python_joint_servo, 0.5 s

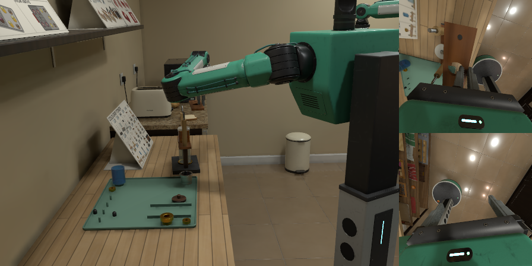R joints 17 116 -4 125 118 -87 29, 374 -446 1349, 0 0 -100, 0 -100 0, 110. L joints 71 42 -65 90 76 -102 23, 644 267 1164, -1 0 -100, -36 -93 0, 9. Torso joints 836. Camera -974 1066 1555, 86 -42 -29, -44 -90 -3
right.servo_j([0.296, 2.017, -0.069, 2.179, 2.062, -1.524, 0.514])
right.gripper.move(0.110)
left.servo_j([1.245, 0.736, -1.142, 1.574, 1.330, -1.774, 0.398])
left.gripper.move(0.009)
torso.move(0.836)

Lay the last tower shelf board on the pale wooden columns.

right.servo_j([0.297, 2.017, -0.070, 2.179, 2.062, -1.524, 0.514])
left.servo_j([1.253, 0.780, -1.128, 1.479, 1.320, -1.763, 0.262])
left.gripper.move(0.000)
